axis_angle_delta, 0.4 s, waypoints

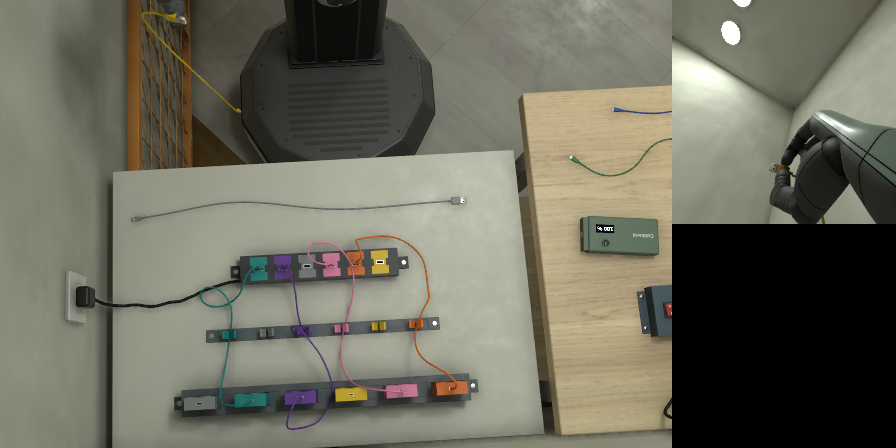R 337 -251 1343, 100 7 7, -6 -8 99, 2, tips 23 40 129, 24 69 131, 8 54 76, -14 52 68. Base. Camera 818 -55 2269, -20 1 -98, 5 100 0

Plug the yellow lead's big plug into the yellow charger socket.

position: 4.0 8.6 -9.5; rotation: -0.87 0.39 0.28 24.8; gripper: 0.0; thumb: 0.1 0.8 -0.4; index: 0.2 -0.8 -0.5; middle: 0.0 0.0 0.0; ring: 0.0 0.0 -0.1
base: 0.0 0.0 0.0
